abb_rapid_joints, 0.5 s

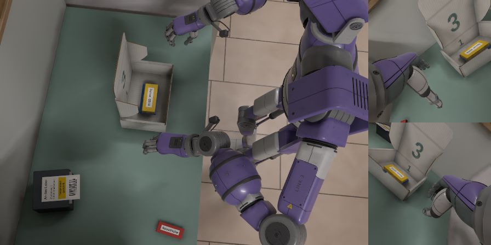R joints 11 40 -24 132 14 -69 33, 385 -163 114, 14 3 -99, 97 19 14, 31, tips 15 24 124, 21 70 125, 4 70 125, -13 70 121. L joints 41 70 -60 130 15 -58 68, 396 222 123, 13 -1 -99, -99 10 -14, 96, tips 16 12 123, 21 -102 125, 4 -106 125, -13 -107 122. Torso joints 519. Base. Camera 383 585 1354, -3 -35 -94, -100 -8 6
T_ROB_R: MoveAbsJ [11.3,40.2,-23.6,131.9,13.9,-69.3,33.2], vmax, fine, tool0;
T_ROB_R: g_MoveTo 31.2;
T_ROB_R: Set_thumb [15.0,23.6,123.9];
T_ROB_R: Set_index [20.6,69.7,124.9];
T_ROB_R: Set_middle [3.8,69.9,125.0];
T_ROB_R: Set_ring [-12.9,70.2,121.2];
T_ROB_L: MoveAbsJ [41.3,69.5,-60.2,130.4,15.4,-57.6,67.9], vmax, fine, tool0;
T_ROB_L: g_MoveTo 96.0;
T_ROB_L: Set_thumb [15.6,11.9,123.1];
T_ROB_L: Set_index [20.7,-101.8,125.4];
T_ROB_L: Set_middle [3.7,-106.2,125.5];
T_ROB_L: Set_ring [-12.8,-106.6,121.9];
Set_torso [519.0];
Set_base [0.0,0.0,0.0];

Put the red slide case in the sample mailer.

T_ROB_R: MoveAbsJ [11.3,40.1,-23.7,131.9,13.8,-69.4,33.2], vmax, fine, tool0;
T_ROB_R: Set_index [20.6,69.0,124.9];
T_ROB_R: Set_ring [-12.8,69.8,121.7];
T_ROB_L: MoveAbsJ [36.5,92.8,-59.9,118.0,38.5,-23.2,48.9], vmax, fine, tool0;
T_ROB_L: Set_thumb [15.5,12.1,123.5];
T_ROB_L: Set_index [20.9,-105.7,124.2];
T_ROB_L: Set_middle [3.7,-106.4,125.5];
T_ROB_L: Set_ring [-12.7,-106.5,121.9];
Set_base [0.1,0.0,0.0];
